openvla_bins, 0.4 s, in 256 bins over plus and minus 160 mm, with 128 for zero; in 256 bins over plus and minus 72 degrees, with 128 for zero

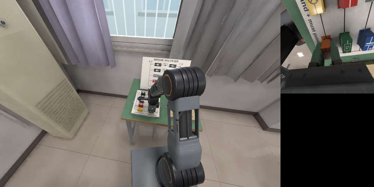R 87 127 776, 0 68 73, 17 -72 67, 18. Base. Camera 1529, 0 -68 -73

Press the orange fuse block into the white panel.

128 133 134 128 128 128 25 128 128 128
